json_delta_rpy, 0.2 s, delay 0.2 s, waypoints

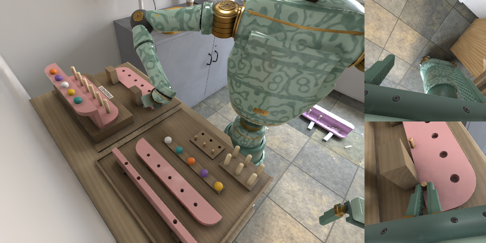R 242 -487 44, -34 -63 -69, -88 48 0, 9. L 497 279 111, 0 0 -100, 0 -100 0, 110. Base. Camera 797 -83 638, -63 -25 -74, -42 91 5

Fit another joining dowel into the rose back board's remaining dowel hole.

{"right": {"position": {"x": 0.1, "y": 0.0, "z": 0.0}, "rotation": {"roll": 1.2, "pitch": -0.5, "yaw": -0.2}, "grip": 0.25}, "left": {"position": {"x": 0.1, "y": -1.3, "z": 1.1}, "rotation": {"roll": 0.1, "pitch": 0.0, "yaw": 0.0}}, "base": {"forward": 0.1, "left": 0.0, "turn_left": 0.0}}
